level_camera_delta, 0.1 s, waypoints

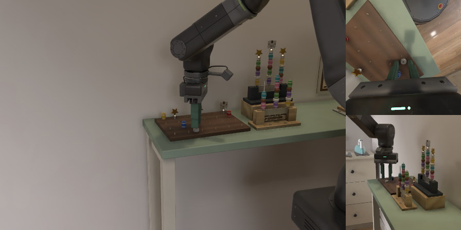R 62 381 1044, 0 100 0, -24 0 -97, 25. Camera 1262, 0 33 95, 100 1 0

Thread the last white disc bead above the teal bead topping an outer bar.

R500515500500501500487
